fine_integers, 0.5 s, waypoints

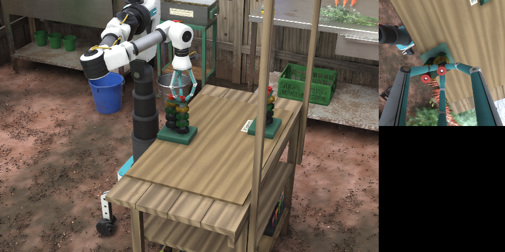R 357 -324 211, 0 0 -100, 56 -83 0, 20, tips 0 -17 198, 15 6 199, -13 9 198. Base. Camera 1195 -2225 1290, -34 79 -51, 92 39 0
35720,-32447,21060,-30016,-9262,-30,2013,0,-1704,19832,1520,624,19874,-1289,936,19841,0,0,0

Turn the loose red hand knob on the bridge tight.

35764,-32513,21051,-30048,-9319,-32,2736,0,-2138,19874,1786,810,19900,-1560,1105,19854,-2,-61,-1
